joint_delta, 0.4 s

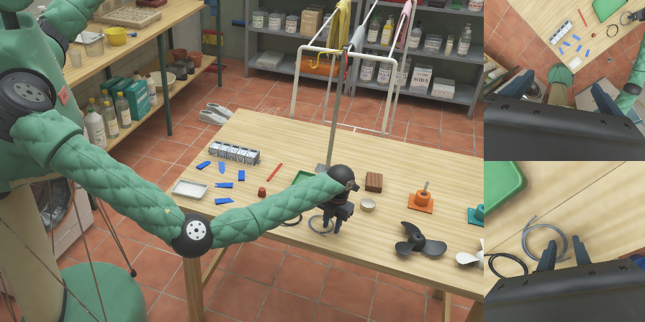R joints 54 33 -50 65 -125 91 -16, 952 -359 815, 0 1 -100, 60 -80 -1, 32. L joints 127 37 -95 108 -57 97 -108, 637 78 1438, 0 0 -100, 0 -100 0, 110. Torso joints 748. Camera 415 -1321 1850, 19 79 -59, 97 -23 1

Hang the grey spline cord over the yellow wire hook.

R498499499498499496499500 L500500500499500500500500
